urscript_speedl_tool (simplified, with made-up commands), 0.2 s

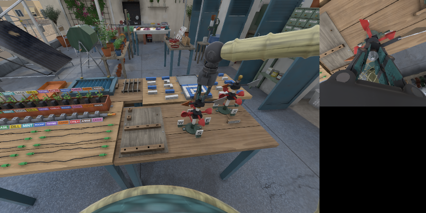R 235 389 526, -1 100 0, 83 1 -56, 23. Base. Camera 678, 0 66 75, 100 0 0

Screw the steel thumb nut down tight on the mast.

speedl(in_tool([0.000, 0.000, 0.000, 0.01, 0.00, 2.00]), a=5)
rq_move(220)
set_base([0.000, 0.000, 0.00])
